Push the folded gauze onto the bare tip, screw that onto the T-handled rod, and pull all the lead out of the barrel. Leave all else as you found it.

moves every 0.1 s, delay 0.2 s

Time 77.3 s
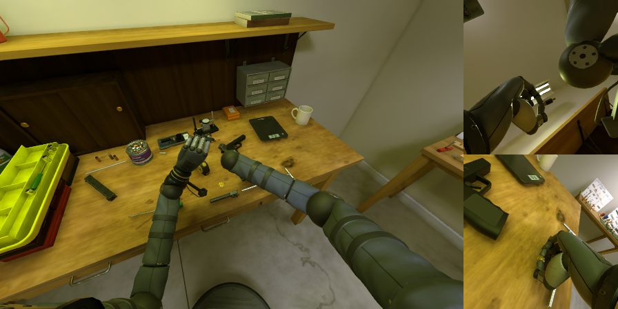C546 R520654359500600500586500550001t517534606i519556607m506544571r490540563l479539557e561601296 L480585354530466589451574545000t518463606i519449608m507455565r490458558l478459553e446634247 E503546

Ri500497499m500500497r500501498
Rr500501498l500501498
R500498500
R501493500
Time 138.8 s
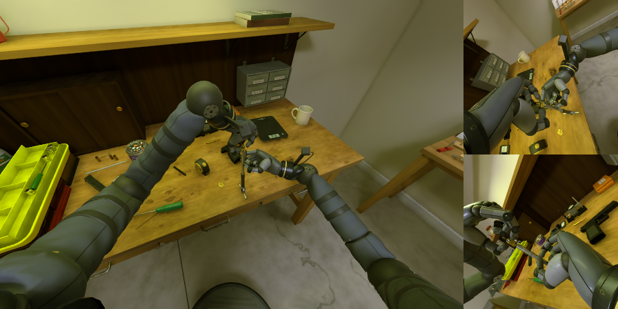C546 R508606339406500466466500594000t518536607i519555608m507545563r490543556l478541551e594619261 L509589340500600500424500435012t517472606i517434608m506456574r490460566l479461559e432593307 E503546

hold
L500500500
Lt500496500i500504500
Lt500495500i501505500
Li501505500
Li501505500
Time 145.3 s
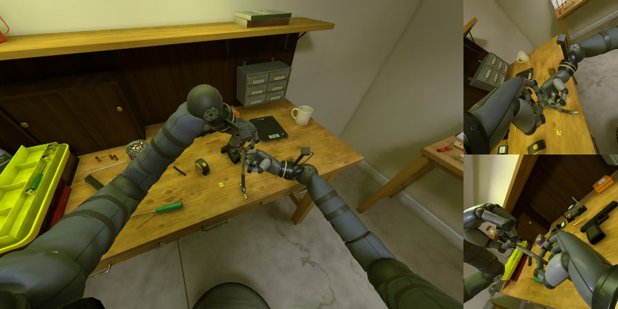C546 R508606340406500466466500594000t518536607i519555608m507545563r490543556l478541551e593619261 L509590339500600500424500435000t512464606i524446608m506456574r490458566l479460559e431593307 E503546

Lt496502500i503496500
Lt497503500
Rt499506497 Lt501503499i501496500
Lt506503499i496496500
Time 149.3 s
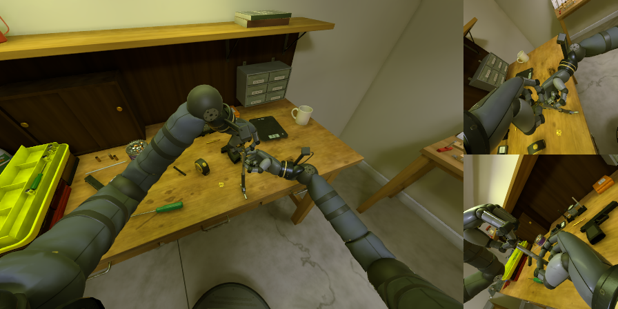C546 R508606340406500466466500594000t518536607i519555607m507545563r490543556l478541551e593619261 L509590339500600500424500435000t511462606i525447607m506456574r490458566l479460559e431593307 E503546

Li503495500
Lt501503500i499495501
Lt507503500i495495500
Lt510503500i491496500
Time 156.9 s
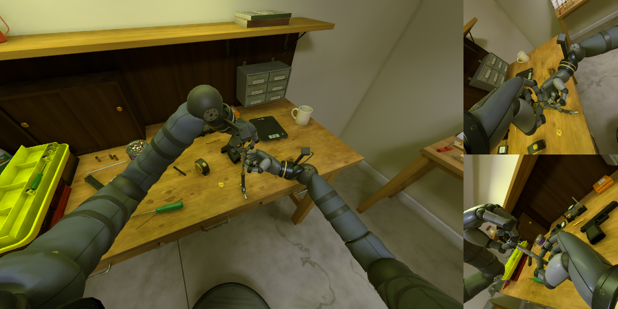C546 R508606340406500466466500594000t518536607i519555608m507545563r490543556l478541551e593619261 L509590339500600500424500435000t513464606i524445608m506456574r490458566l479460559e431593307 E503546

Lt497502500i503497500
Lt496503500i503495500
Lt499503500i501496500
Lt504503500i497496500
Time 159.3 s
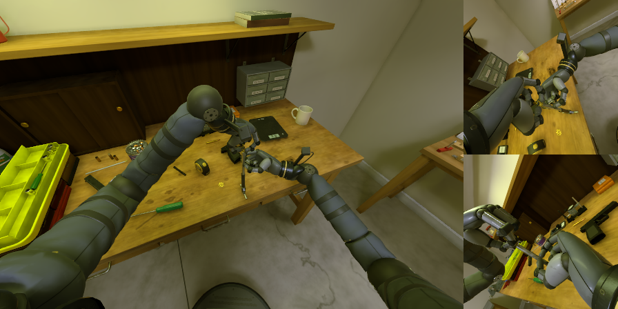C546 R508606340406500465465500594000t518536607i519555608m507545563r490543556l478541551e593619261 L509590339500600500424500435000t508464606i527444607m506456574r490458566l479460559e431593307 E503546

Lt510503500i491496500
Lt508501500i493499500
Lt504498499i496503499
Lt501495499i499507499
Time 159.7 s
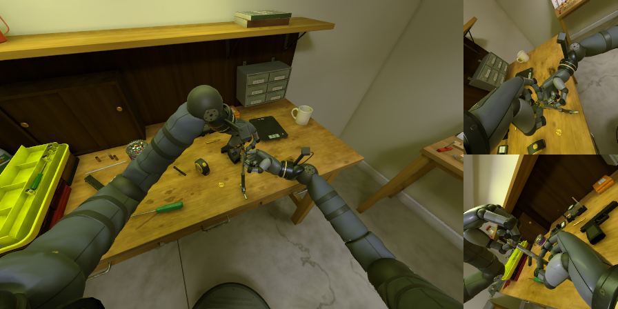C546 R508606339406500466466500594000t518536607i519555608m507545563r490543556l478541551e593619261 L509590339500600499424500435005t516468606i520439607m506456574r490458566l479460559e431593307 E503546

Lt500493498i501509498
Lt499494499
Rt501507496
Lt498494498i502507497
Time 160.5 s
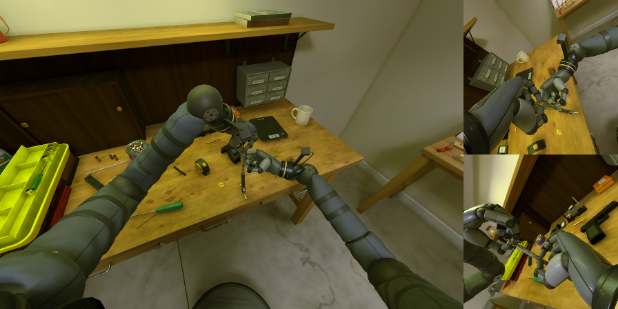C546 R508606339406500466466500594000t518536607i519555608m507545563r490543556l478541551e593619261 L509590339500600500424500435000t516464606i520443608m506456574r490458566l479460559e431593307 E503546

Li500507497
Lt500493497i500507497
Lt498499500i503501500
Lt496502500i503497500
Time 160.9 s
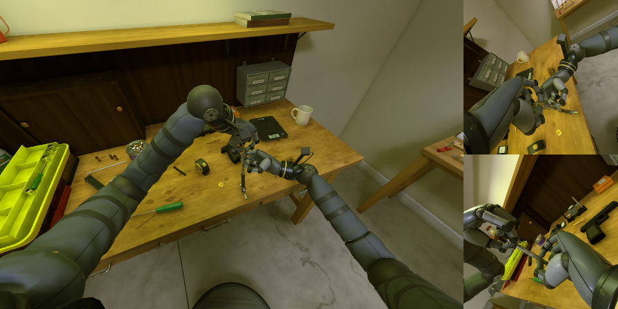C546 R508606340406500466466500594000t518536607i519555608m507545563r490543556l478541551e593619261 L509590339500600500424500435000t512463606i524445608m506456574r490458566l479460559e431593307 E503546

Li503495500
Lt500503500i501495500
Lt505503500i496496500
Lt509503500i492496500
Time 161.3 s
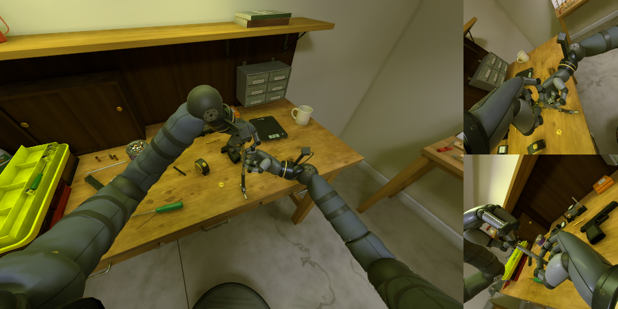C546 R508606339406500466466500594000t518536607i519555608m507545563r490543556l478541551e593619261 L509590339500600499424500435000t508465606i528443607m506456574r490458566l479460559e431593307 E503546

Lt509502500i491498500
Lt506500500i495501500
Lt503497499i499505499
Lt501493498i501508498
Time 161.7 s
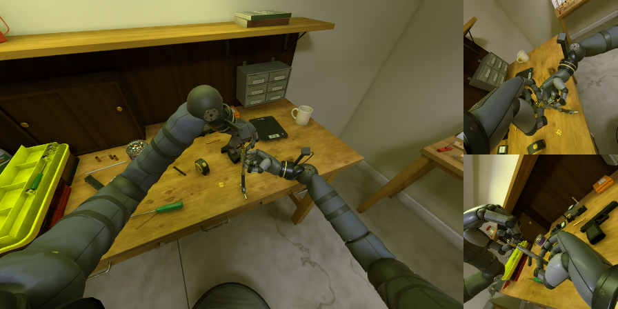C546 R508606339406500466466500594000t518536607i519555608m507545563r490543556l478541551e593619261 L509590339500600499424500435005t518468606i519439608m506456574r490458566l479460559e431593307 E503546

Lt499493498i501508498
hold
Lt498495498
L500501500t498494498i502507497
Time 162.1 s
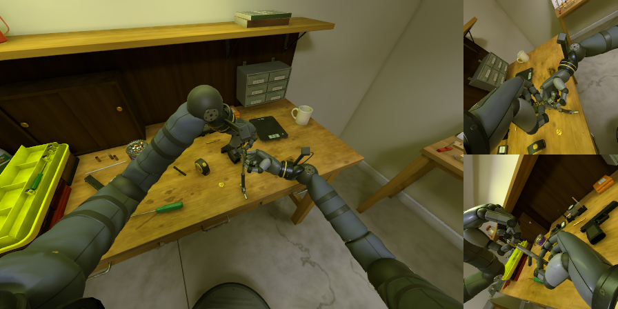C546 R508606339406500466466500594000t518536607i519555608m507545563r490543556l478541551e593619261 L509590339500600500424500435001t519465606i519442608m506456574r490458566l479460559e431593307 E503546

Lt497494498i503507497
hold
Lt498493497i502508496
Lt498493497i501508497
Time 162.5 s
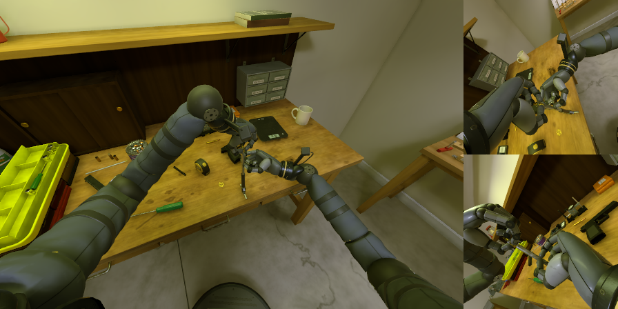C546 R508606339406500466466500594000t518536607i519555608m507545563r490543556l478541551e593619261 L509590339500600500424500435000t516464606i521443608m506456574r490458566l479460559e431593307 E503546

Lt499492497
Lt498499500i501501500
Lt497501500i502498500
Lt496503500i503495500
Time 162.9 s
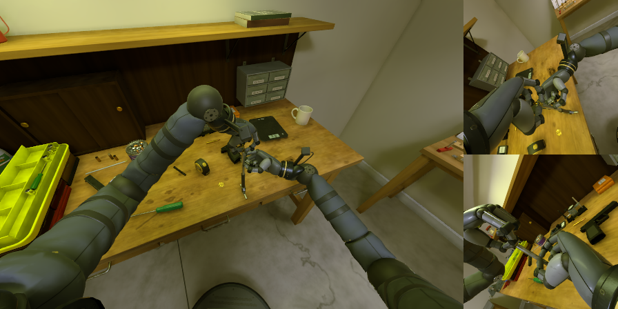C546 R508606340406500466466500594000t518536607i519555608m507545563r490543556l478541551e593619261 L509590339500600500424500435000t511462606i525447608m506456574r490458566l479460559e431593307 E503546

Lt498502500
Lt503503500i498495500
Lt508503500i494496500
Lt510503500i491497500
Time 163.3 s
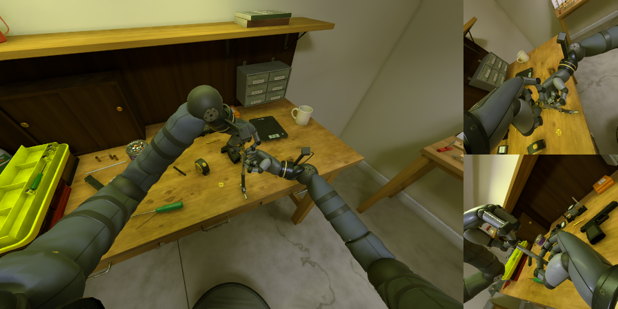C546 R508606339406500466466500594000t518536607i519555608m507545563r490543556l478541551e593619261 L509591339500600499424500435001t508465606i528442608m506456574r490458566l479460559e431593307 E503546

Lt507501500i493500500
Lt504498499i497503499
Lt501494498i500507498
Lt500492498i501509498
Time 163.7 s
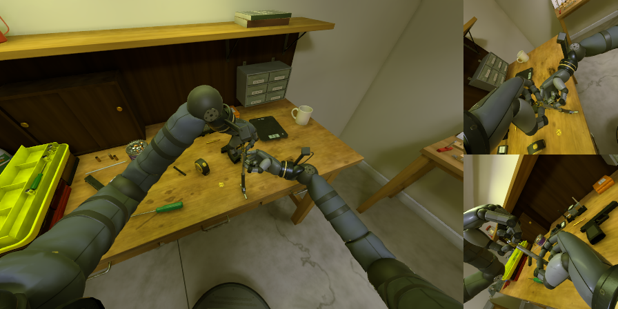C546 R508606339406500466466500594000t518536607i519555608m507545563r490543556l478541551e593619261 L509591339500600499424500435005t518468606i519439608m506456574r490458566l479460559e431593307 E503546

Lt499494499
Li501507497
Lt498495498i502507497
Lt498494497
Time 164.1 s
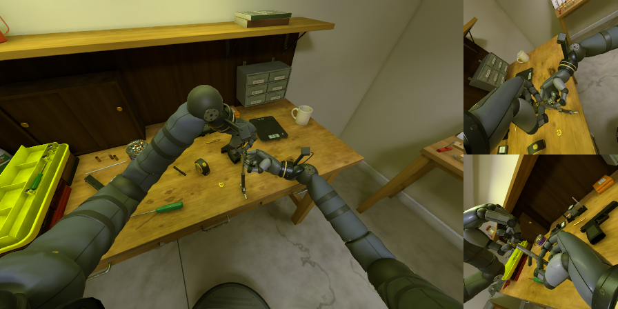C546 R508606339406500466466500594000t518536607i519555608m507545563r490543556l478541551e593619261 L509590339500600500424500435000t518465606i518442608m506456574r490458566l479460559e431593307 E503546

Lt497494497i503507497
Lt497493497
Li502508497
Lt499492497
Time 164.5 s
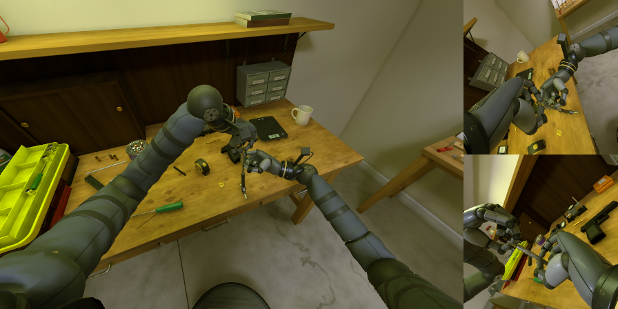C546 R508606339406500466466500594000t518536607i519555608m507545563r490543556l478541551e593619261 L509590339500600500424500435000t515464606i521443608m506456574r490458566l479460559e431593307 E503546

Li500507497
Lt497500500i502500500
Lt496502500i503497500
Lt497503500i503496500
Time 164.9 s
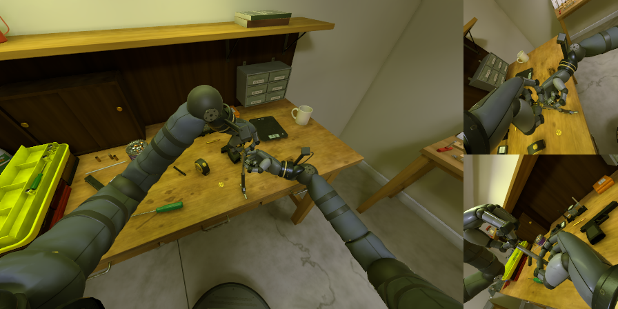C546 R508606340406500466466500594000t518536607i519555608m507545563r490543556l478541551e593619261 L509590339500600500424500435000t511462606i525447607m506456574r490458566l479460559e431593307 E503546

Lt501503500i500495500
Lt506503500i495495500
Lt510503500i492496500
Lt509502500i492498500
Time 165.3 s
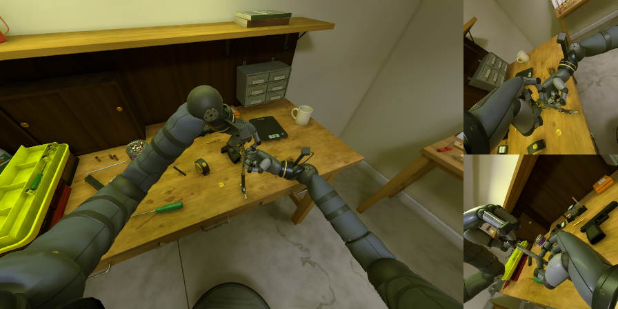C546 R508606339406500466466500594000t518536607i519555608m507545563r490543556l478541551e593619261 L509591339500600499424500435002t509466606i527442607m506456574r490458566l479460559e431593307 E503546

L500500500t505499500i496502500
Lt502496499i499506499
Lt500493498i501509498
Lt499494498i501508498
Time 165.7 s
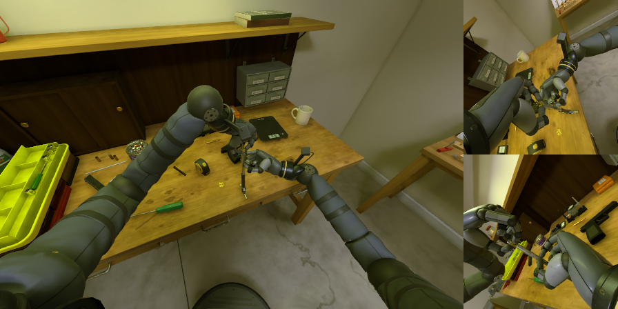C546 R508606339406500466466500594000t518536607i519555608m507545563r490543556l478541551e593619261 L509591339500600499424500435005t519468606i518439608m506456574r490458566l479460559e431593307 E503546

hold
Lt498494498i502507497
Lt497494498
Lt497494497i503507496
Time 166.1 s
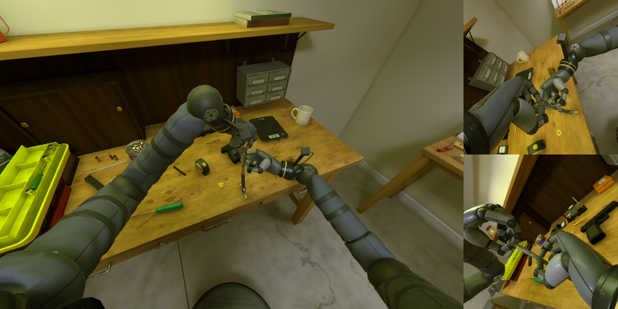C546 R508606339406500466466500594000t518536607i519555608m507545563r490543556l478541551e593619261 L509590339500600500424500435000t518465606i518443608m506456574r490458566l479460559e431593307 E503546

Lt497493497i502507497
Li502507497
Lt499493497i501507497
Lt500492497i500507497
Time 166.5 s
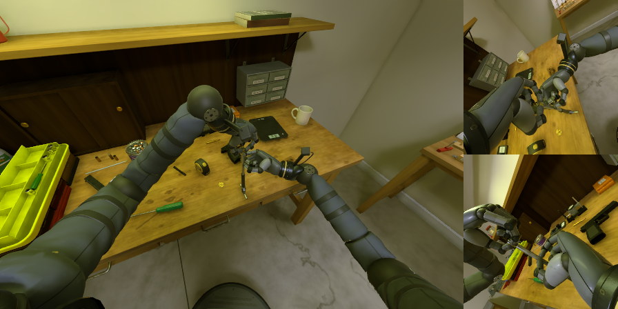C546 R508606340406500466466500594000t518536607i519555608m507545563r490543556l478541551e593619261 L509590339500600500424500435000t514464606i523444608m506456574r490458566l479460559e431593307 E503546

Lt498499500i502500500
Lt496502500i502497500
Lt496503500i503495501
Lt499503500i502496500
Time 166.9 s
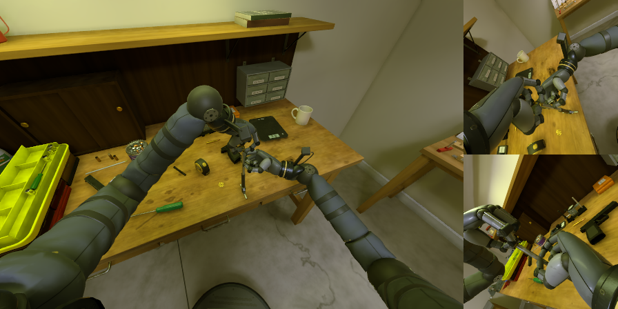C546 R508606340406500466466500594000t518536607i519555608m507545563r490543556l478541551e593619261 L509591339500600500424500435000t510462606i526447607m506456574r490458566l479460559e431594307 E503546

Lt504503500i497496500
Lt509503500i493496500
Lt509502500i491497500
Lt506500500i494500500
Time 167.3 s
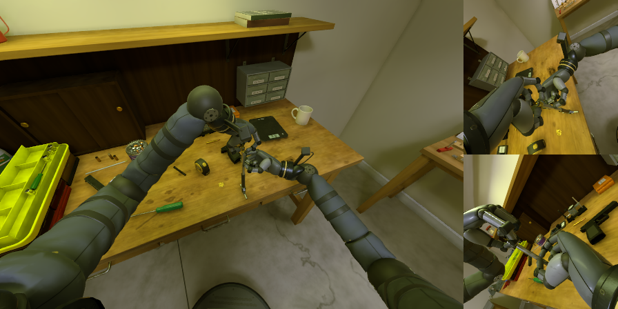C546 R508606339406500466466500594000t518536607i519555608m507545563r490543556l478541551e593619261 L509591339500600499424500435003t511466606i526441608m506456574r490458566l479460559e431594307 E503546

Lt503497499i498504499
Lt501494498i500508498
Lt501493498i501509498
Lt499495499i501507498
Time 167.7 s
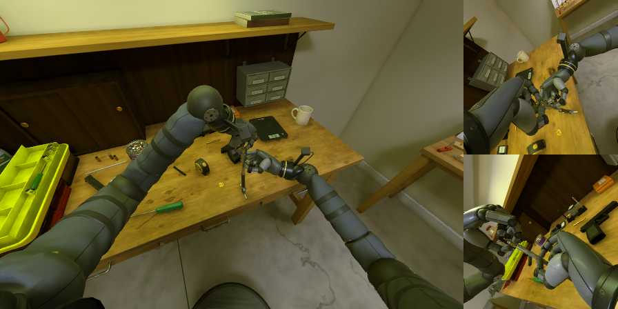C546 R508606339406500466466500594000t518536607i519555608m507545563r490543556l478541551e593619261 L509591339500600499424500435002t519466605i519441607m506456574r490458566l479460559e431594307 E503546

Lt498495498
Lt498494498i502507497
Lt498494497
Lt498493497i503507496
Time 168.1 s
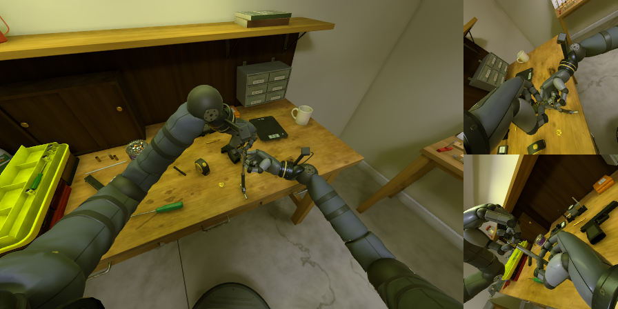C546 R508606339406500466466500594000t518536607i519555608m507545563r490543556l478541551e593619261 L509590339500600500424500435000t518465606i519443608m506456574r490458566l479460559e431593307 E503546

Lt498493497
Lt498493498i502508497
Lt499492497
hold
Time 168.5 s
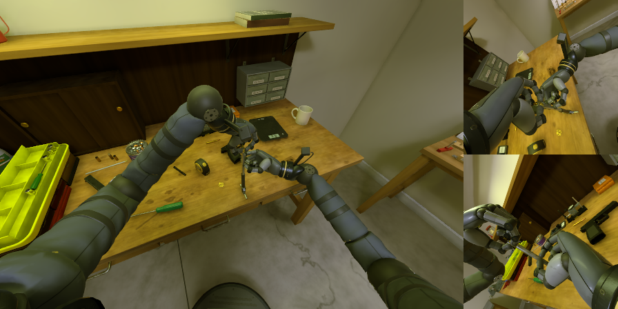C546 R508606340406500466466500594000t518536607i519555608m507545563r490543556l478541551e593619261 L509590339500600500424500435000t514464606i523444608m506456574r490458566l479460559e431594307 E503546

Lt497501500i502499500
Lt495503500i503496500
Lt497503500
Lt501503500i499496500
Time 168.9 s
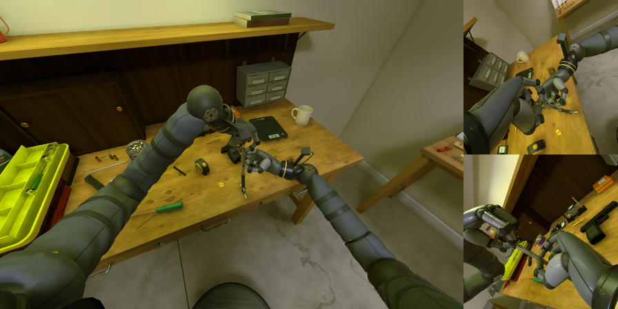C546 R508606340406500466466500594000t518536607i519555608m507545563r490543556l478541551e593619261 L509590339500600500424500435000t511463606i526446608m506456574r490458566l479460559e431594307 E503546

Lt507503500i495496500
Lt510502500i492496500
Li493499500
Lt504498499i496502499
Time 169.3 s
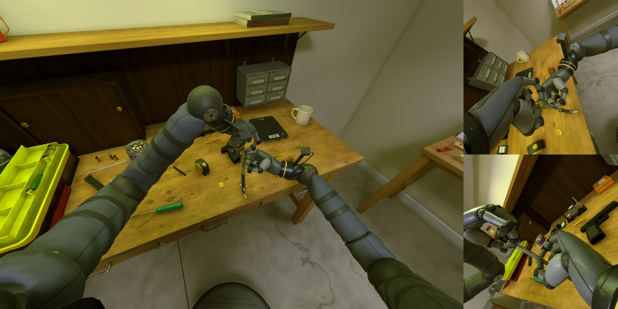C546 R508606339406500466466500594000t518536607i519555608m507545563r490543556l478541551e593619261 L509591339500600499424500435004t513467606i524440608m506456574r490458566l479460559e431594307 E503546

Lt501495498i499507498
Lt501493498i501509498
Lt499494499
hold
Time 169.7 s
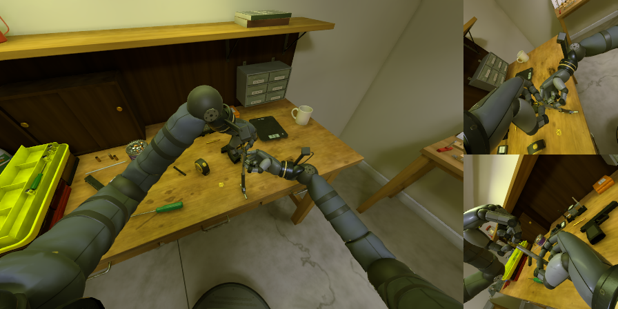C546 R508606339406500466466500594000t518536607i519555608m507545563r490543556l478541551e593619261 L509591339500600499424500435002t519465605i519442607m506456574r490458566l479460559e431594307 E503546

Lt498494498i501507497
Lt498494497i502507496
Lt497494497
Lt497493497i503508496
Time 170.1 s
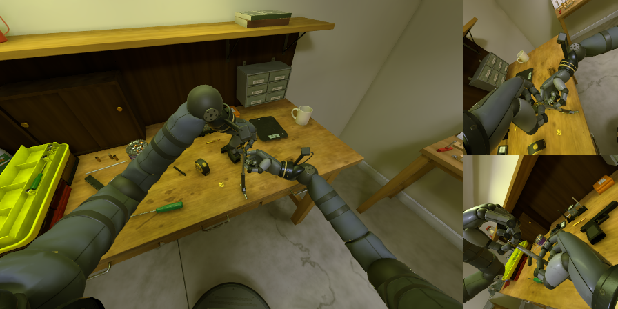C546 R508606339406500466466500594000t518536607i519555608m507545563r490543556l478541551e593619261 L509590339500600500424500435000t518464606i519443608m506456574r490458566l479460559e431593307 E503546

Li502508497
Lt497493498i501508497
Lt498493498
Lt499495498i500504498
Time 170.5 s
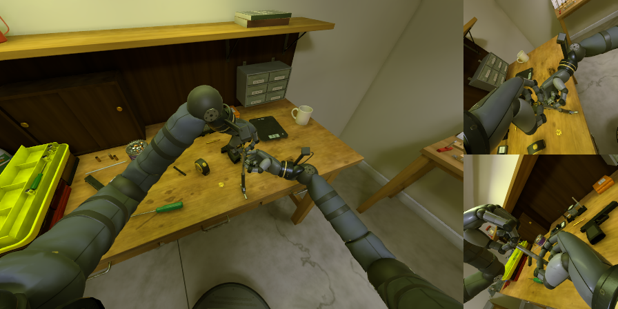C546 R508606340406500466466500594000t518536607i519555608m507545563r490543556l478541551e593619261 L509590339500600500424500435000t515463606i524446608m506456574r490458566l479460559e431594307 E503546

Lt497499499i502499499
Lt494503500i504495501
Lt494503500i504494501
Lt499503500i501495501
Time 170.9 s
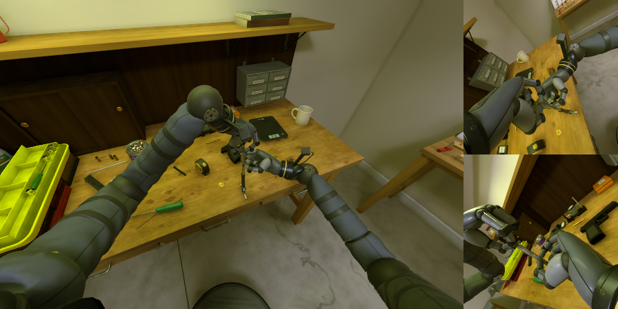C546 R508606340406500466466500594000t518536607i519555608m507545563r490543556l478541551e593619261 L509590339500600499424500435000t513463606i526448606m506455574r490458566l479460559e431594307 E503546

Lt504503499i496495500
Rt500506497i501493495 Lt508503499i493496500
Lt508502500i493497500
Lt499500501i500500501
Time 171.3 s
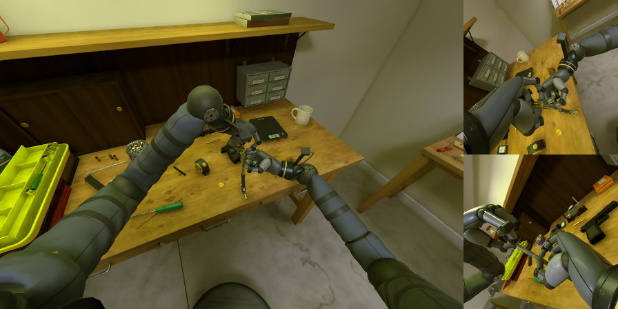C546 R508606339406500466466500594000t518536607i519555608m507545563r490543556l478541551e593619261 L509591339500600499424500435004t512467605i525440608m506456574r490458566l479460559e431594307 E503546

Lt501501501i498498500r500501500l500501500
Lt501502501l500501501
Lt503504501i497497500
Lt501506501i498495500
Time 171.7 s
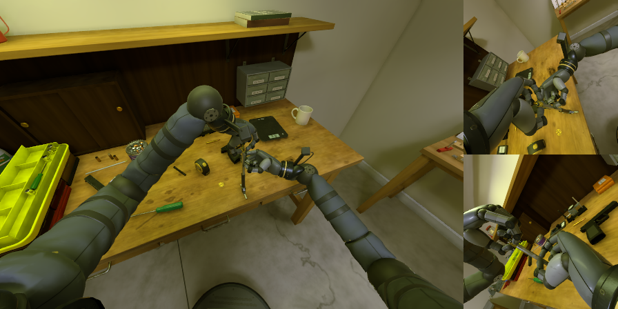C546 R508606339406500466466500594000t518536606i519555608m507545563r490543556l478541551e593619261 L509591339500600499424500435006t516468606i521438608m506456574r490459566l479460559e431594307 E503546

L500499500i498496500
Lt500502500
L500499500
L500493500t500500499
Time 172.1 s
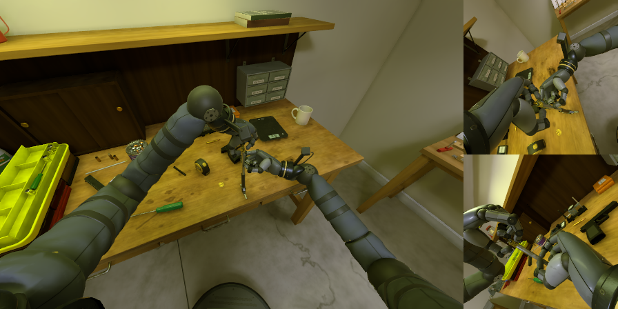C546 R508606339406500466466500594000t518536606i519555608m507545563r490543556l478541551e593619261 L509590339500600500424500435014t517474607i518433608m506456574r490459566l479461560e431593307 E503546

L499486500
L494479501501498501500e498484508
L487475503501496501500e486475510
L473475507502492501500e468467508
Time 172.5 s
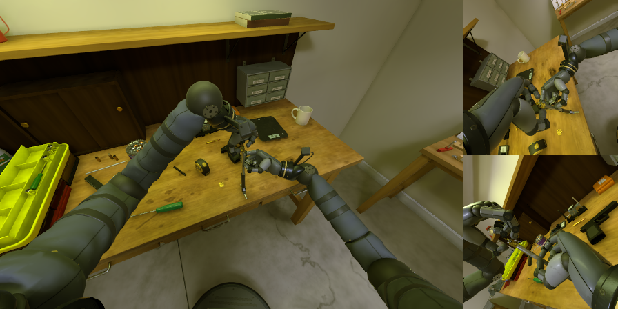C546 R508606339406500466466500594000t518536606i519555608m507545563r490543556l478541551e593619261 L508586339500600500424500435014t518474606i517433608m506456574r490459566l479461560e432590309 E503546

R498500499500500499500 L459478509503488501500e459470502
R493500497502499496500 L447481511504485501500e452475494
R487500495503498492500 L443484512504484501500e454482488
R478501491505498486500 L442488513505483501500
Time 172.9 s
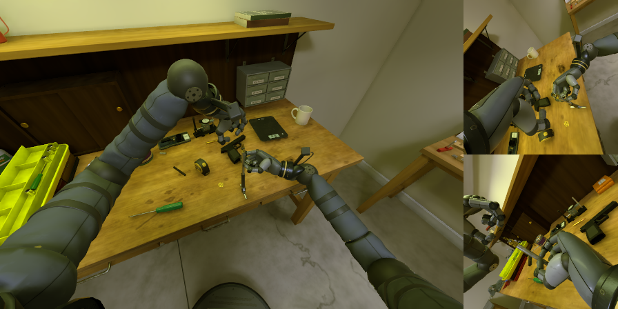C546 R507606339406501465465500594000t518536606i519555608m507545563r490543556l478541551e594618262 L495576343498600503434501425014t518474606i517433608m506456574r490459566l479461560e415577310 E503546

R470503487508498481500 L442493511505483501500
R466507485509498477500 L441501509505483500500
R465510484510498476500 L440508507505482500500
R464514484511498475500 L440513505505482500500
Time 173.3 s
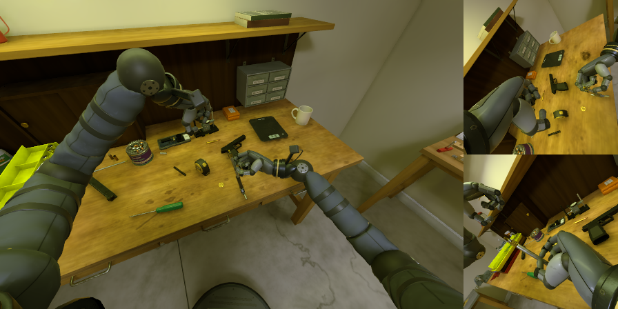C546 R499608336409521463463500593000t518536606i519555608m507545563r490543556l478541551e596614266 L473573348496599509451506413014t518474606i517433608m506456574r490459566l479461560e402575304 E503546

R465518484511499475500 L441516504506482500500
R469522485511499475500 L441517504506482500500
R472526485512499475500 L442518504506482499500
R474529487512499476500 L445522501506482499500
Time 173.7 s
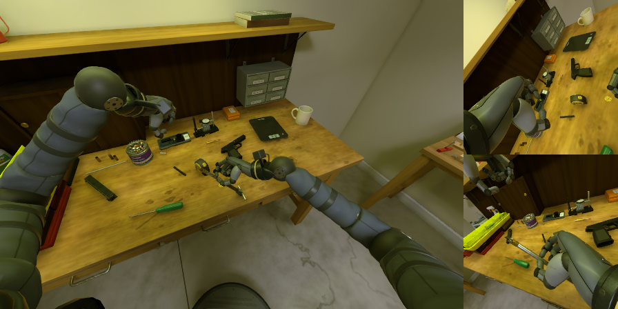C546 R485616329424556467460501592000t518536606i519555608m507545563r490543556l478541551e594608277 L448577351494599516476514404014t518474606i517433608m506456574r490459566l479461560e385578289 E503546

R477531488511499476500 L449528497506482499500e472497451
R481532489511499476500 L453535491507482498500e476493449
R484532491511499478500 L458540487507481498500e477485450
R488529493509499481500 L463542484507482497500e483479457
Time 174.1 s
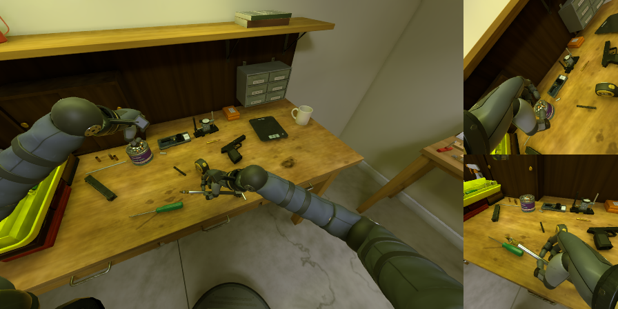C546 R473631323454586478458501591000t518536606i519555608m507545563r490543556l478541551e578609285 L421588351490597523506524403014t518474606i517433608m506456574r490459566l479461560e369576263 E503546

R491526495508500483500 L468540485507484497500e487477466
R493523499507501485500 L477531489505488498500e492481480
R494521501506502487500 L485520493503491499500
R496519503505502489500 L492510496
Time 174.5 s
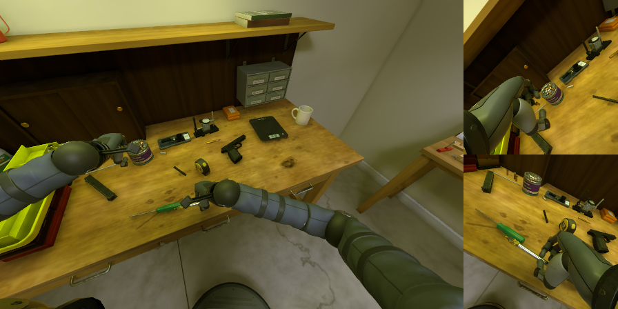C546 R470642321477597489458500591000t518536606i519555608m507545563r490543556l478541551e570610287 L407604346488595530528532410014t518474606i517433608m506456574r490459566l479461560e364569251 E503546

R497517503505502490500
R501513503504502492500
R505509504503502494500 L501500500500500500500
R511505505 L501500500
